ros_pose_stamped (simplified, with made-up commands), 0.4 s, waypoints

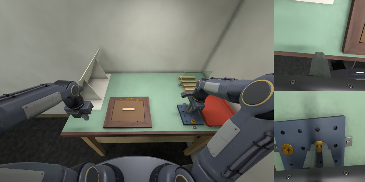R 426 -351 890, 0 0 -100, 100 1 0, 11. L 332 277 957, 0 0 -100, 1 -100 0, 0. Base. Head 0 46. Camera 52 0 1459, 70 0 -72, 0 -100 0
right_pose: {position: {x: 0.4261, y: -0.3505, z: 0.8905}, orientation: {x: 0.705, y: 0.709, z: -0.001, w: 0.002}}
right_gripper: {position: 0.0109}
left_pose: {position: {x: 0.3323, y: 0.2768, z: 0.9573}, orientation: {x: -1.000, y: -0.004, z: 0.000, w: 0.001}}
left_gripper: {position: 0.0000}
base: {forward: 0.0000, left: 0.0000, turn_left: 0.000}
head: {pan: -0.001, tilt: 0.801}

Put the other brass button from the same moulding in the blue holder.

right_pose: {position: {x: 0.4260, y: -0.3506, z: 0.8908}, orientation: {x: 0.705, y: 0.709, z: -0.001, w: 0.003}}
right_gripper: {position: 0.0219}
left_gripper: {position: 0.0004}
head: {pan: 0.002, tilt: 0.800}
